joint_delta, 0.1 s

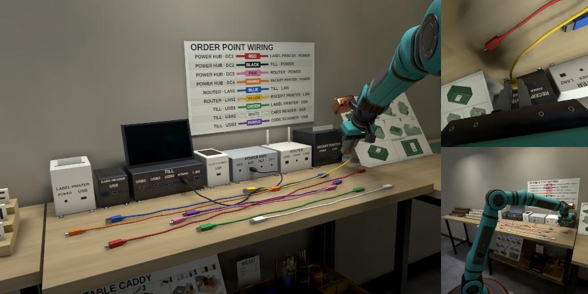R joints 30 19 89 22 42 -38, 861 -398 73, 57 -5 -82, 8 100 0, 14. Camera -97 413 330, 93 -32 -19, -34 -94 -5

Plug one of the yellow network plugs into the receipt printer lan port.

R517542459566545361486
